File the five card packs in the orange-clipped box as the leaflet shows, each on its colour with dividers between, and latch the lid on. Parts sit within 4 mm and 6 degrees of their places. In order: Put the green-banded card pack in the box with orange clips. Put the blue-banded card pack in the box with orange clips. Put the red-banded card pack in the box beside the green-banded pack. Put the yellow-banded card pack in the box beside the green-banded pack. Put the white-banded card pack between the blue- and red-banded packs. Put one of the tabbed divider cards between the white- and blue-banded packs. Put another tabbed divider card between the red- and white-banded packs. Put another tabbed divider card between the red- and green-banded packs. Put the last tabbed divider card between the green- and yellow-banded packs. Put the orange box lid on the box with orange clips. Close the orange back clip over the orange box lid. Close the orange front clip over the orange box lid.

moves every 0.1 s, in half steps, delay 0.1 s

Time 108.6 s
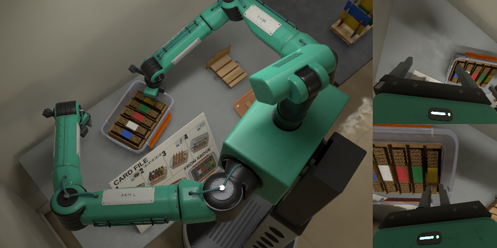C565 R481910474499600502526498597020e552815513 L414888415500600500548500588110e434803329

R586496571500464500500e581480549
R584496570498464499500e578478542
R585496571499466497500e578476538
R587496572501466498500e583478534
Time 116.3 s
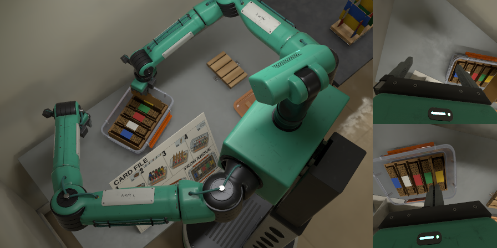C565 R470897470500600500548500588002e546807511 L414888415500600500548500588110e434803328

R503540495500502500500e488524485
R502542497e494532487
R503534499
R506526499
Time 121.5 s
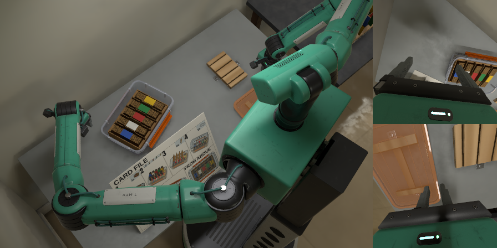C565 R597918503500600500436500577027e661798518 L414888415500600500548500588110e434803329

R501498498
hold
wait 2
R500500496
R499500494
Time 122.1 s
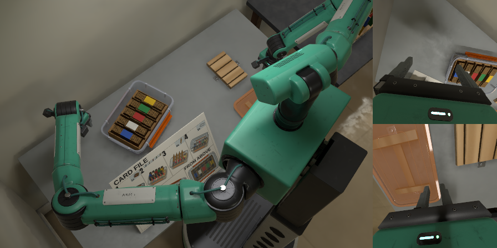C565 R598918504500600500435500576027e661797518 L414888415500600500548500588110e434803329

hold
hold
hold
R493504493
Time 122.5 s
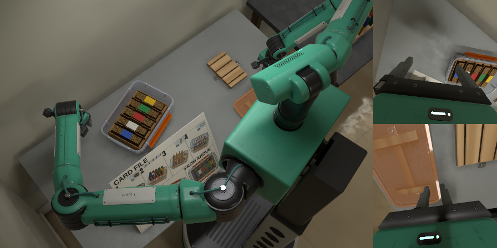C565 R598919503500600500435500576027e661797518 L414888415500600500548500588110e434803329

R482514484
R465528473
R455538467
R458538469e440544524
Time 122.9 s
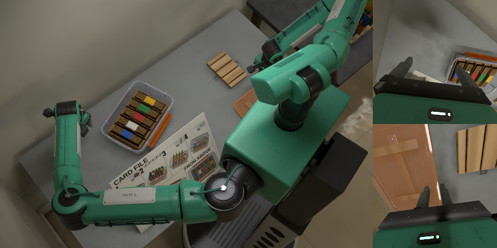C565 R591924499501600500435500576027e651803523 L414888415500600500548500588110e434803329

R471534475e455538514
R488528485e468524510
R497522493501500503500
R501512498
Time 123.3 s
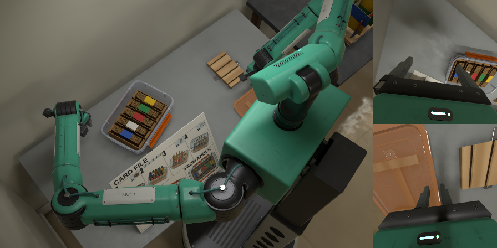C565 R587930496500600500435500576027e645808525 L414888415500600500548500588110e434803329

R501504498
hold
R499498497500500500473
hold
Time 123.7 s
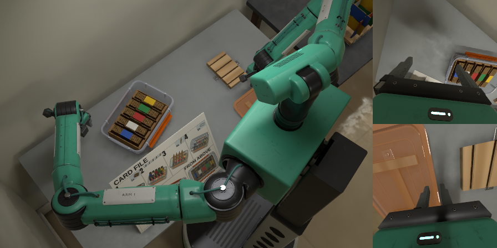C565 R587932496500600500435500576025e644809525 L414888415500600500548500588110e434803329

hold
hold
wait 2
R501482498
R503460499
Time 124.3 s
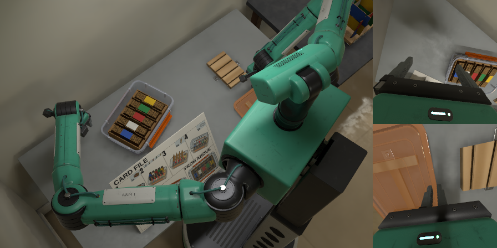C565 R587932496500600500435500576012e644809525 L414888415500600500548500588110e434803329

R502430501
R496406500
R475404503500498500500
R449416506500496500500
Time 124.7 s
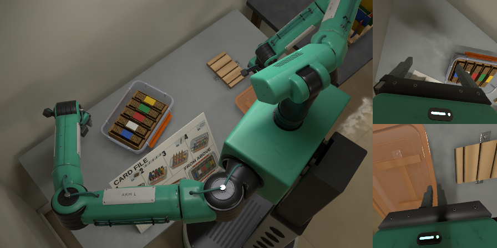C565 R587918496499600500435500576012e652803523 L414888415500600500548500588110e434803329

R418448510501494498500
R397476513499492497500
R390494513498492499500e395520538
R389498510499494502500e391514533
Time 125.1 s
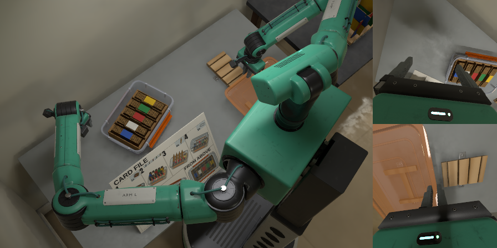C565 R571907498500600500432500574012e645803526 L414888415500600500548500588110e434803329

R392498505502494501500e391516526
R392498498502492501500
R390500494500492500500
R391500493499492502500
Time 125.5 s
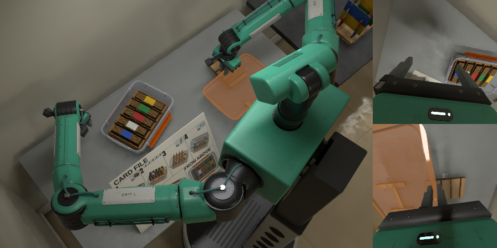C565 R547906500500600500429500570012e622806532 L414888415500600500548500588110e434803329

R390500490499492502500
R391500485500492500500
R392500484500492500500e392512488
R393498482502494501500e393510482
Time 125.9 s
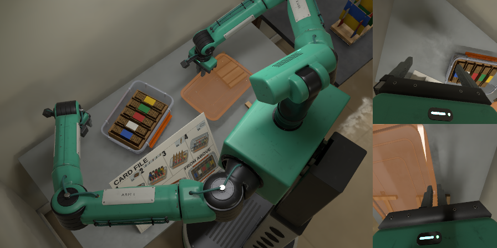C565 R521907498500600500424501565012e594811531 L414888415500600500548500588110e434803329

R392498479501492503500e399512476
R393500475499492502500e399516469
R396500474500492500500
R396500470500492500500
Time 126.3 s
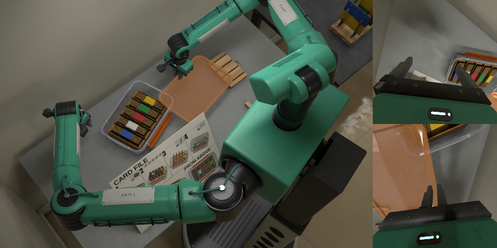C565 R497907494500600500421500561012e573814525 L414888415500600500548500588110e434803329

R397500465500492500500
R399500462499492502500
R401500459501494503500e408514440
R404500454502494501500e408512432
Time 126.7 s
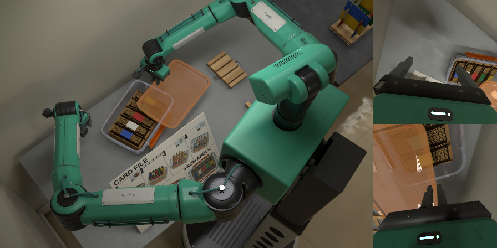C565 R475908487500600499417501556012e554817514 L414888415500600500548500588110e434803328

R405498445502492501500e410514425
R410498436500492500500e418520417
R417498436499492502500e420516414
R424500437499494502500
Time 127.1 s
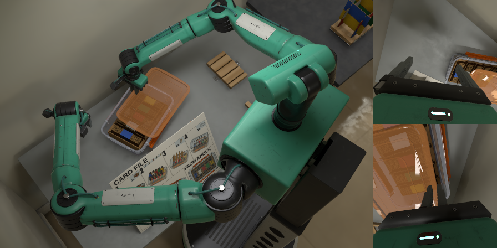C565 R456908476500600500415500552012e540819501 L413888415500600500548500588110e434803328

R442500454502496501500
R464500470502496501500
R486498489
hold
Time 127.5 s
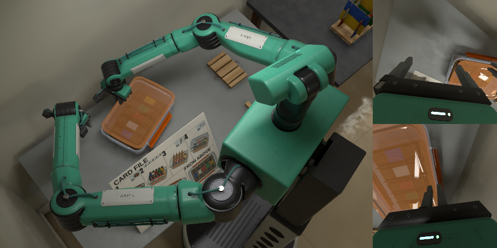C565 R442908466500600500412500548012e528822486 L413888414500600500548500588110e434803329

hold
hold
hold
hold
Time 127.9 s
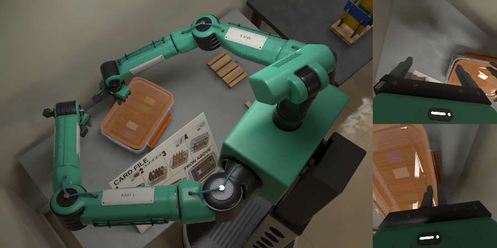C565 R442908466499600500412499548012e528822486 L414888415500600500548500588110e434803329

hold
R503496502
hold
R504496500
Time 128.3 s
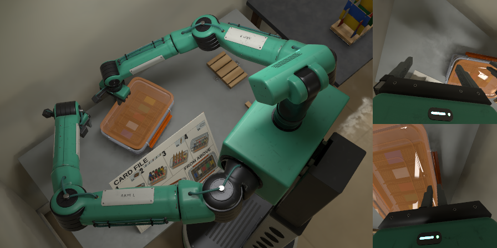C565 R442908466500600500412499548012e528822486 L413888415500600500548500588110e434803328

hold
hold
R503504499498500499500
R504512498
R504516498
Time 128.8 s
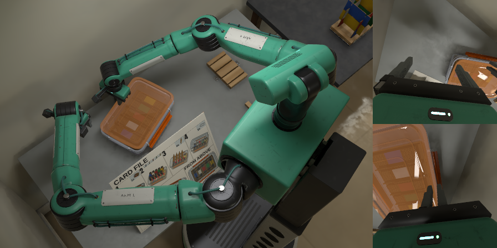C565 R442909465500600500412500548012e528823485 L414888415500600500548500588110e434803328

R504516498
R504514500499502497500
R504510500500502500510
R503504499500500500505
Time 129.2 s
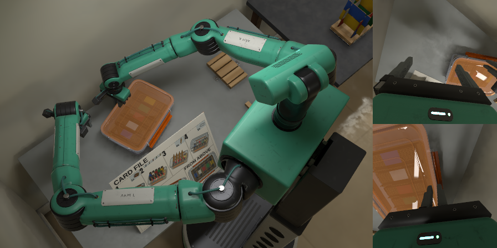C565 R442912465501600499413501549012e528824484 L414888415500600500548500588110e434803328

hold
hold
hold
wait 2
R504482500 L504498500500494500500
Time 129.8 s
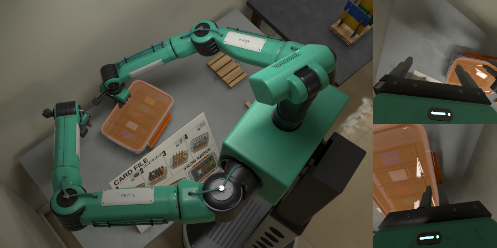C565 R442913465501600499413501549017e528825483 L413888415500600500548500588110e434803329

R507466500499500502500 L506500502501488498500
R519452496498498511500e521470549 L511504502500478496500
R537448490495496518500 L515506502500468496500
R557462484493494526500 L517506503500464496500
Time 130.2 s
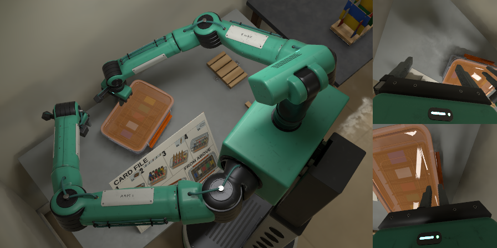C565 R445906464496600499412497548017e530821489 L414889415502600500537499593110e434804329

R568482479491494532500 L517506503500462496500
R572494477490494534500 L517508503500462493500
R572494477490492534540 L515508502500462493500
R572494477490492534540e585514556 L513508501499462494500
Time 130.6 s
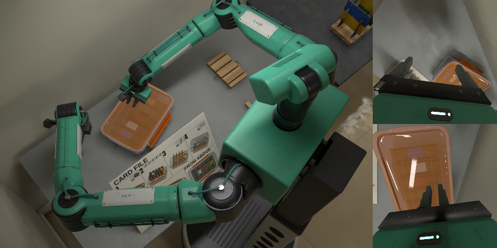C565 R460903459471595492413477543020e551820511 L418892416507600502506498600110e435806328

R572494477492494535540e586520547 L515508502499462494500
R572496477492494535540e591534539 L517506503499464494500
R572498477492492535540e597546530 L516506505497464493500
R568498479492494535529e598550521 L514506504497464493500
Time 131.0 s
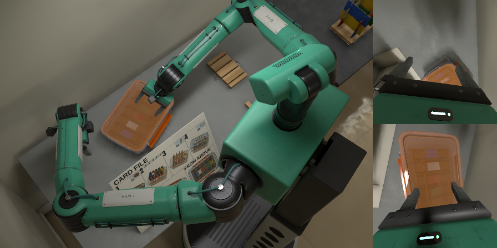C565 R475903454448584484419458541100e570826520 L420893416511599503478500598110e435808329

R562500480494496532500 L513506506497462493500
R548502483497496524500 L513506506497462493500
R532500490498498518500 L513504506498462492500e501506510
R515500495 L513504506497464493500e501502510
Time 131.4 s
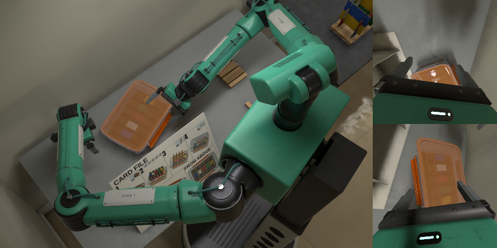C565 R485903451435574480426446539110e584834521 L423895418514599504455503589110e435809329

L512504507495464492500
L512504507495462492500
L510504506495462492500
L512502507495464492500
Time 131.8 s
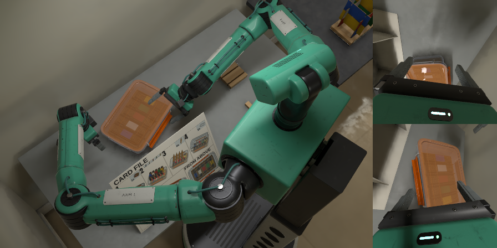C565 R486903451434572480427444540110e588836521 L425896420519598506430510571110e435810331

L512502510495464492500
L512502510494464491500
L512502510493464493500
L511502509493464493500
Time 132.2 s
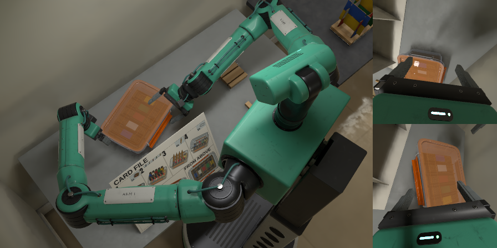C565 R486903451434572480427444540110e588836521 L427897421523597507416516552110e435812332

L511500509494464491500
L511500509492462490500
L510500511491462492500
L511502512491464492500
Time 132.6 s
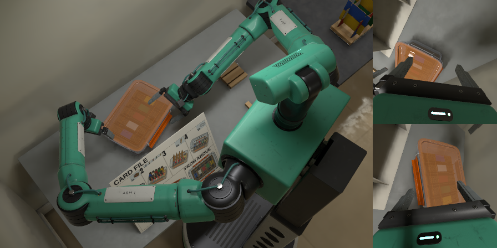C565 R486903451434572480427444540110e588836521 L429898424527596508406524526110e436813334

L511500512491466492500
L511500512491466492500e501500517
L510500511491464492500
L510500511489464491500
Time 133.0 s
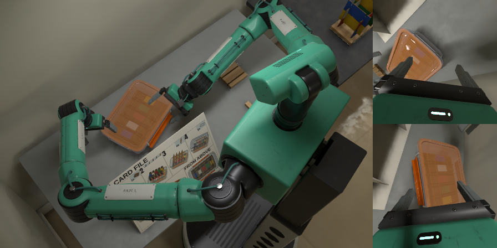C565 R486903451434572480427444540110e588836521 L431898427531595509405531499110e436813336

L510500511490464489500
L511500512490464489500
L510500511489468491500
L507498507493480496500
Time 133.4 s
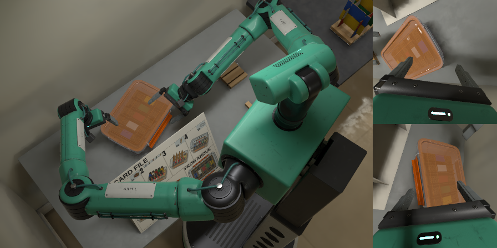C565 R486903451434572480427444540110e588836521 L432899429535593511411537472110e436814338

L504498500
hold
hold
L505500503495486497500
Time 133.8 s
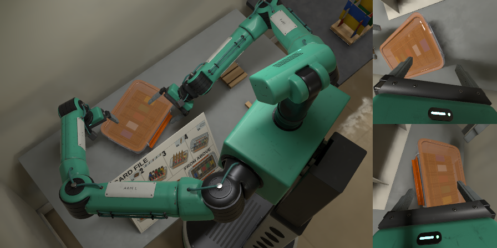C565 R486903451434572480427444540110e588836521 L433899430536593511414537466110e436814339

L508500510489472491500
L510500514488466490500
L510500514488464490500
L511500512488466490500
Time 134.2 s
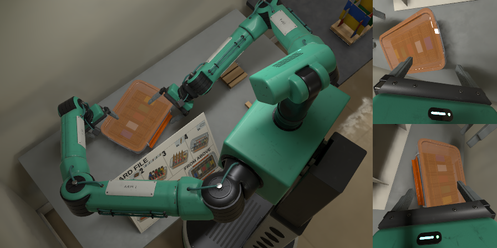C565 R486903451434572480427444540110e588836521 L434899432539591512424539447110e437815341

L510500511486466489500
L509498513485466490500
L509500513485466490500
L510500514488466490500
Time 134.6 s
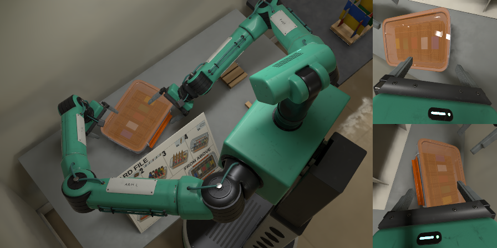C565 R486903451434572480427444540110e588836521 L436899435543589513447537424110e437816345

L510500511486466489500
L510498511485468490500
L509498513485468490500
L508500514483468489500e505500522
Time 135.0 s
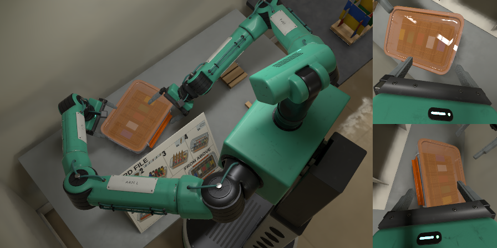C565 R486903451434572480427444540110e588836521 L437900438547587514470531410110e438817347

L509500513483468489500e504500524
L509498513484468488500e504502524
L509500513484468488500e506506520
L509500513483468489500
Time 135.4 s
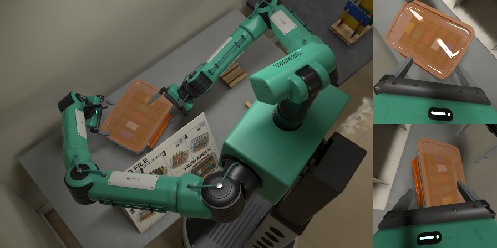C565 R486903451434572480427444540110e588836521 L439900441550585515492522403110e438817350

L508500510483468489500
L507500511481468488500
L509500513481468488500
L509500513481470488500
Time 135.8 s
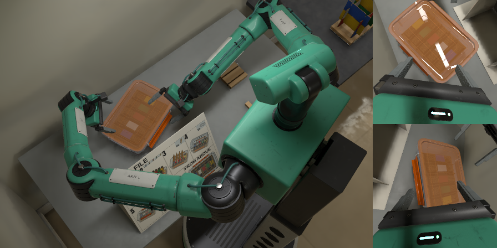C565 R486903451434572480427444540110e588836521 L440901444554582517520507402110e439818354

L507500511481470488500
L507502511481470488500
L507500511480470487500
L504502512479470489500
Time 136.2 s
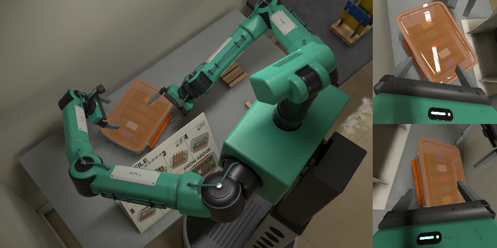C565 R486903451434572480427444540110e588836521 L441901446557580518539493408110e440819356

L504502512479470489500
L504502512480470487500
L504500512480470487500
L502502511480472487500
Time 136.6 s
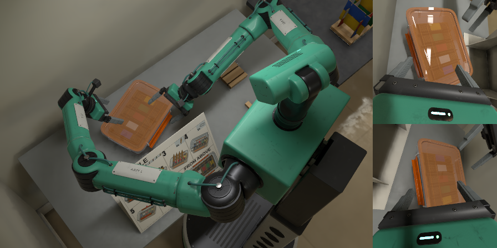C565 R486903451434572480427444540110e588836521 L441902449561577519556475421110e441820360

L502502511480472487500
L501504513479472489500
L501504513477472488500
L504502512478472486500
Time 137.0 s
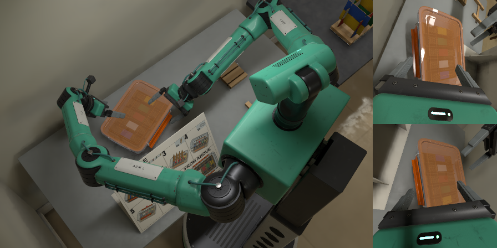C565 R486903451434572480427444540110e588836521 L442903453564574520569455443110e444822366

L502502511479474489500
L502500508484482492500
L502500504490488494500
hold
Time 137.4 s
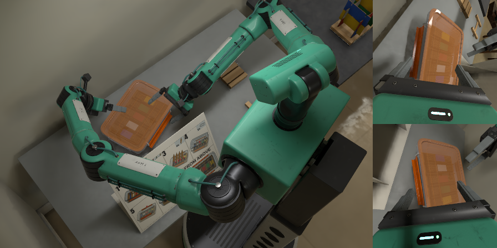C565 R486903451434572480427444540110e588836521 L441904455566572520572445458110e446823369

hold
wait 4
L502496497
hold
hold
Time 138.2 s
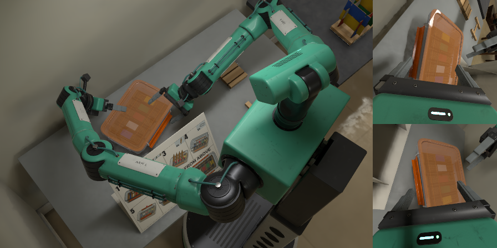C565 R486903451434572480427444540110e588836521 L442904455567572520573444460110e446823369

hold
L501514498
L503532499
L509550496
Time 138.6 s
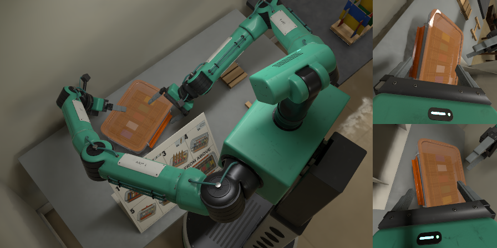C565 R486903451434572480427444540110e588836521 L441905455567572521573444460110e446824370

L513556494
L518548490
L519534488
L520516487
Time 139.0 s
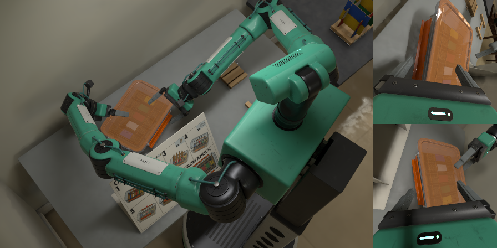C565 R486903451434572480427444540110e588836521 L443916454567572520572444460110e451831373

L519504488
L509494494
L501488498
L496480502
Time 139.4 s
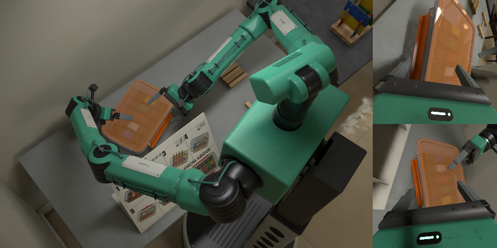C565 R486903451434572480427444540110e588836521 L446918452567572521573444460110e450832370

L496478502
L496474502
L497470501
L498466499
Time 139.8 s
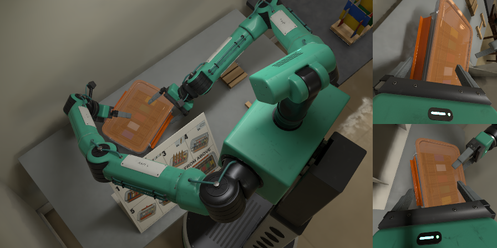C565 R486903451434572480427444540110e588836521 L445914453567572520573444460110e449830370

L502464497
L510464492
L516468489
L517478487
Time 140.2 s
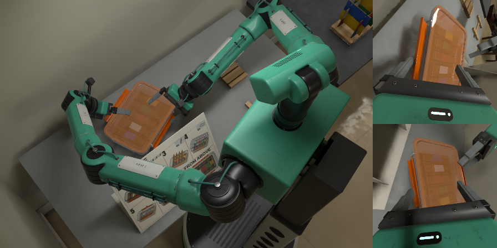C565 R486903451434572480427444540110e588836521 L446907453566572520573444460110e445825367

L519488488
L515494491
hold
L504498498
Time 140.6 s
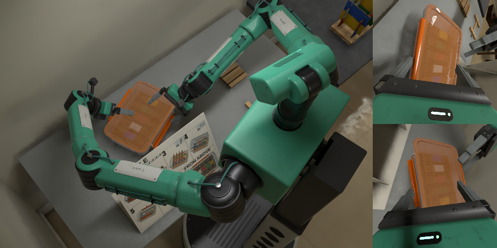C565 R486903451434572480427444540110e588836521 L449905451566572520573444460110e443823362

hold
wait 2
R505508496500498500500 L498484499
R506522494 L496466500
R507542493 L489440491
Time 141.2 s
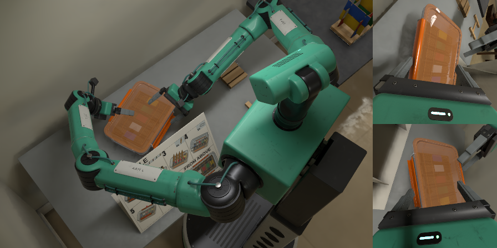C565 R486905451434572479427444539110e588837520 L449903451567572520573444460110e442821361

R507556493500498500500 L482424479
R500556496 L475414465
R492546502 L472414454e477446457
R487532506 L470418450
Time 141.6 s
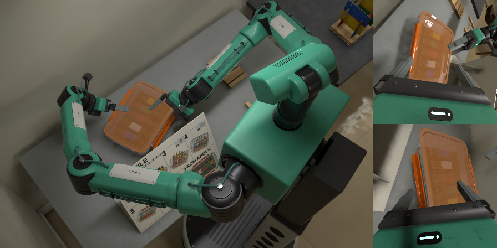C565 R487915450434572478426444538110e588842518 L445889447566572521573444460110e438813355

R487524506 L473424452
R487512506 L482442465
R489502507 L490462479
R494494506 L496482491
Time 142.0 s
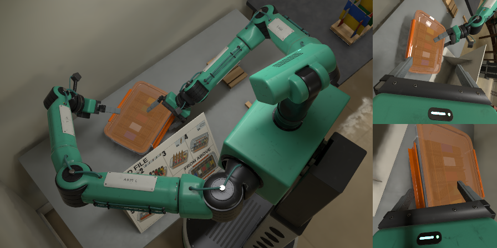C565 R483920451434572479426444538110e586844516 L439873438566572521573444460110e434802343

R503488499 L500492496
R508482495
R509478496
R508476498
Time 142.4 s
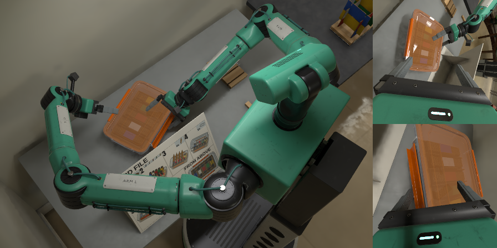C565 R483919451434572478426444538110e586843516 L439872437567572520573444460110e434802343

R507472497
R502468497 L503500499
R501466498
R493466503
